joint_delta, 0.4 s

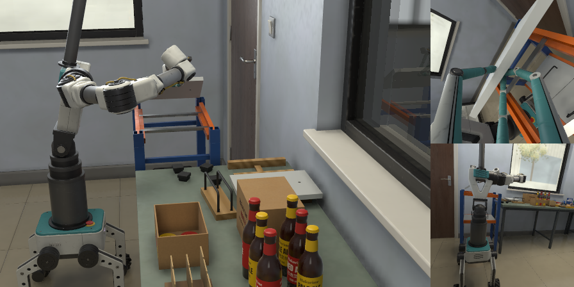R joints 123 63 -99 117 -38 51 -52, 479 0 1021, -2 83 -55, 1 -55 -83, 8, tips 0 -20 198, 3 4 199, -3 4 199. Torso joints 172. Base. Camera 390 -2432 1620, 11 93 -34, 99 -12 -1

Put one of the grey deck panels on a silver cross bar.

R460500496497508493472561t500540482i452470464m548470465 B500500500
